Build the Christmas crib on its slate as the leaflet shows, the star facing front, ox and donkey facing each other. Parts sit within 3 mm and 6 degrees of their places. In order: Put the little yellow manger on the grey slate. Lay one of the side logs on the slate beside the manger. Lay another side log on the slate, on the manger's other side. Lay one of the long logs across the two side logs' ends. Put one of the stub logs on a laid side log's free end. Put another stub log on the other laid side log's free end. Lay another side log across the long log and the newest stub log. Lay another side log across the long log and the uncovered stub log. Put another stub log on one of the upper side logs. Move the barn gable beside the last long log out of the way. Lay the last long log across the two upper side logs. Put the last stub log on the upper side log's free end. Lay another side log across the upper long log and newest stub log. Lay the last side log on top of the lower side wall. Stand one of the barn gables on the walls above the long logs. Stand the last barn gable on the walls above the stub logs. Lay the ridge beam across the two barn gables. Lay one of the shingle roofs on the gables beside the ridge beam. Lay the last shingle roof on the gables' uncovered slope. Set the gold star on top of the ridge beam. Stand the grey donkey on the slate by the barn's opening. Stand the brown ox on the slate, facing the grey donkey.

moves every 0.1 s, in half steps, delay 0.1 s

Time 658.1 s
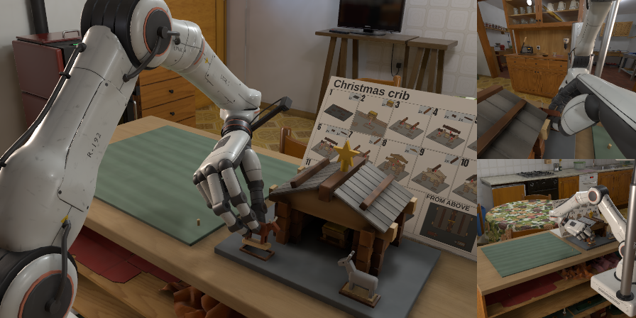C522 R509603428533577446440473425014t522548677i534582679m509584677r486561579l469560572e463515409

R498500499503504493500
R498500499503504493500
R498502499503504493500
R499502497503504493500
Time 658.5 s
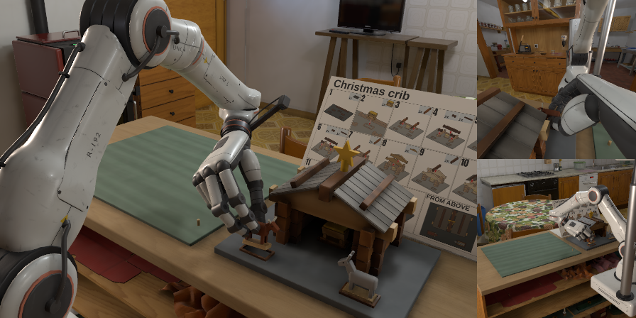C522 R509603428535576446436477426014t522548677i534582679m509584677r486561579l469560572e463515409

R499502497503504493500
R501504498
R501508498503502499500
R501508498
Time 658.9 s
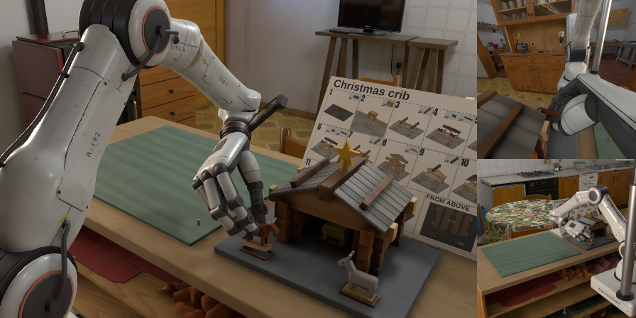C522 R509604428538575446434481427014t522548677i534582679m509584677r486561579l469560572e463515409

R499506497
R498504499
hold
R499500502503498499500t501511497m499497499
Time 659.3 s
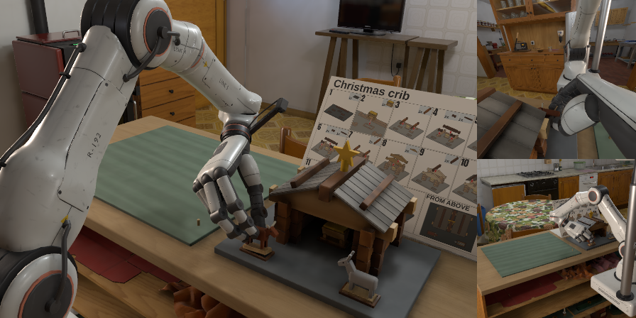C522 R509606428537576446433481428014t522548677i534582679m509584677r486561579l469560572e463515409

R499498502507498499500
R497498497513500499500
R498498488520500498500
R497498486525500498500
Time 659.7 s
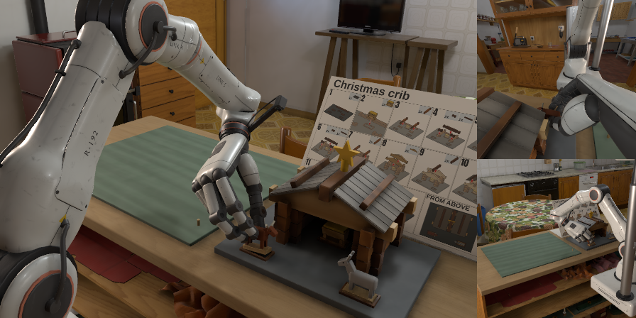C522 R508606428539578451434487426014t521548677i534582679m509585678r486561579l469560572e462513407

R497500486525500498500
R499500491516500498500
R501502494t501508498i499495499
Rt500503499i500498499m500499499
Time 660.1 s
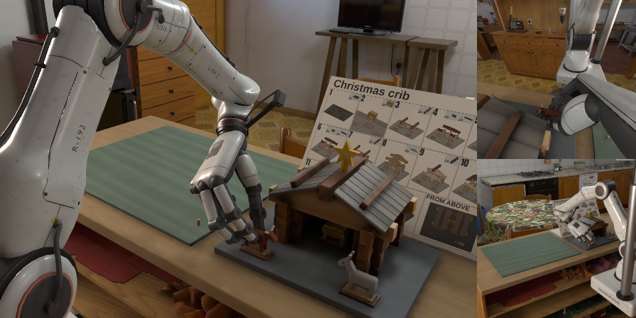C522 R508607427541583463434499425014t521548677i534582679m509585678r486561579l469560572e459506399

Rt500499500i500500499m500501500
Rt500499500i500501500m500502500
Rt500498500i500502500m500502500
Rt500498500i500502500m500503500
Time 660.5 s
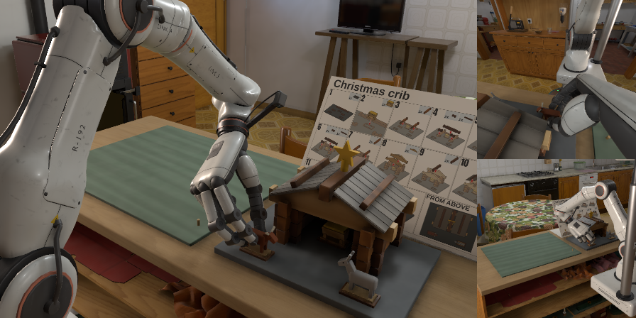C522 R508607427540583463434499425017t521547677i534584679m509586678r486561579l469560572e459506399

Rt500495500i499507500m500505500r500499502l500499502
Rt500494500i499509500m500506500l500500504
Rt500496500m500503501r500497508l501498505
Ri500502500r500498505l502497508
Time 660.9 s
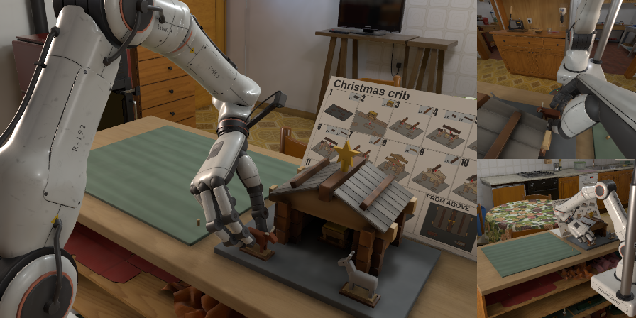C522 R508607427540583463433499425028t521542677i533590679m509591678r486560581l468559574e459506399

Rr500496506
Rr500497505l501499505
hold
Rr500500503l500500502
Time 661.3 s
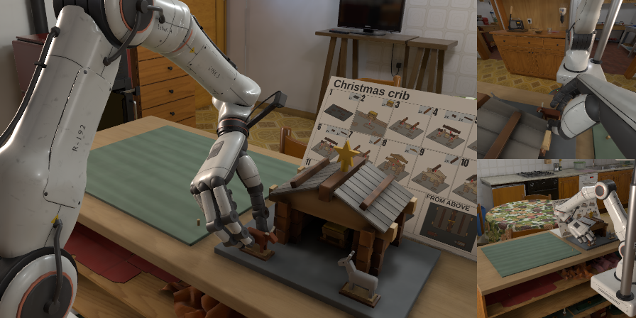C522 R508607427540583463433499425031t521540677i533592679m509592679r486556589l470556582e459506399

Rr500501502
R499498497
R499490497r500501502
R499480497r500501501
R499472497
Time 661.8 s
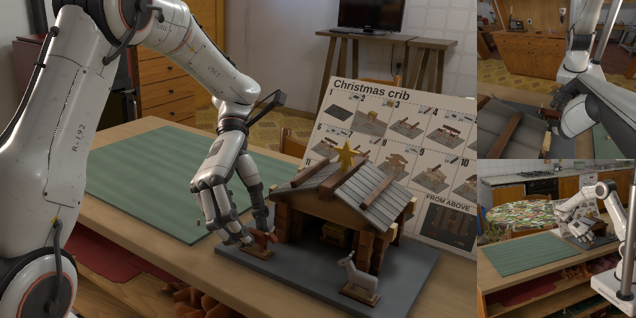C522 R508606426540584463434499425031t521540677i533592679m509592679r486556593l470556584e459506398

R499470497
R501472498
R502472496
R502470496
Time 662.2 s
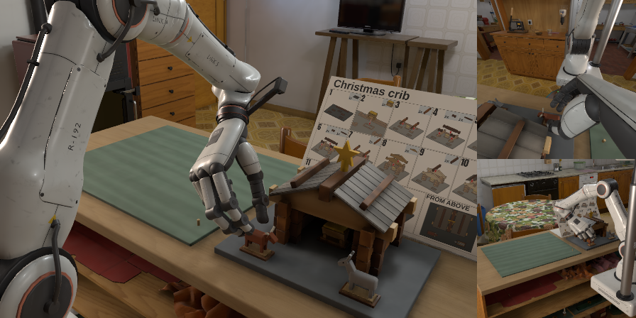C522 R508600426540584463434499425031t521540677i533592679m509592679r486557594l470556584e458504396

R498464495t500499500i500502500m500502500
R488456486t500493500i500507500m500507500
R478450475t500488500i500512500m500512500
R465456461
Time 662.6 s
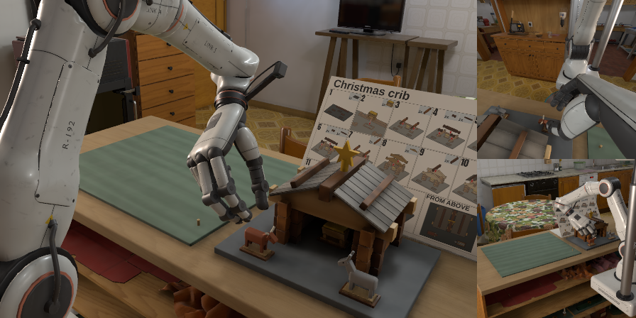C522 R507592425540584463434499425040t521536677i533597679m509597679r486557594l470556584e456502393

R454464450m500505499
R451470446
R450474448
R460478457
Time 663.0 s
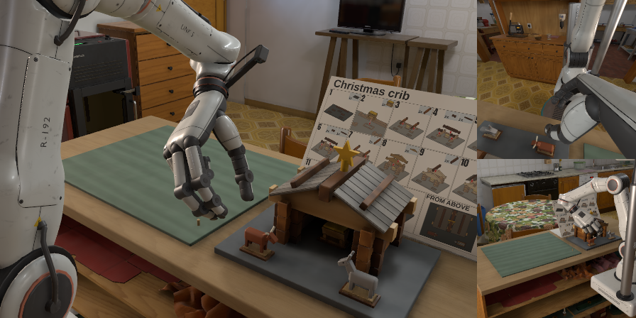C522 R497584415541584464434500425055t521528677i533605679m509605678r486557594l470556584e449496381

R471480466
R481484479
R490490487
R496496494
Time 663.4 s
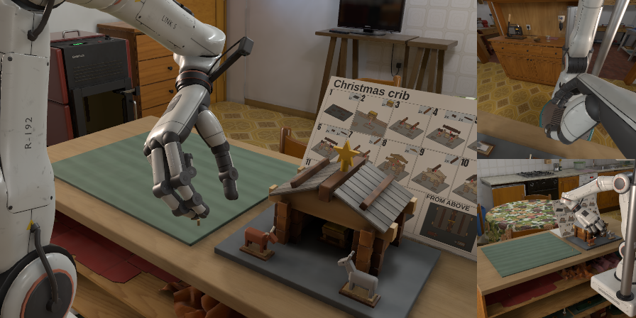C522 R491580409541584464434499425055t521528677i533605679m509605678r486557594l470556584e444493372

hold
hold
hold
hold
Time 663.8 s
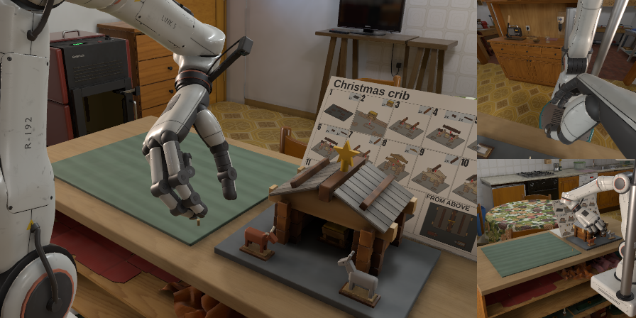C522 R491580408540583463433499425055t521528677i533605679m509605678r486557594l470556584e444493372

hold
hold
R500500500
hold
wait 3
